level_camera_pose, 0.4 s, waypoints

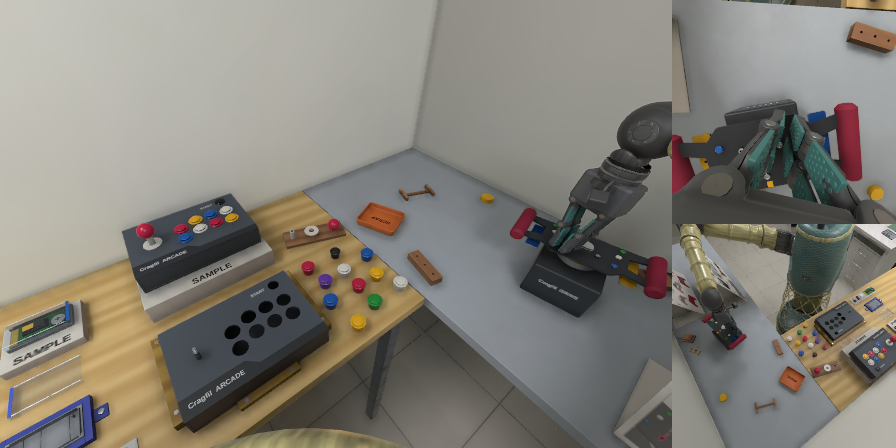R 476 422 442, -11 99 -4, -36 -1 93, 11. Base. Camera 575, 0 65 76, 100 0 0
R619606360489599496464499593011 B500500500

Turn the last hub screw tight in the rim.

R618605362488599501505499600005
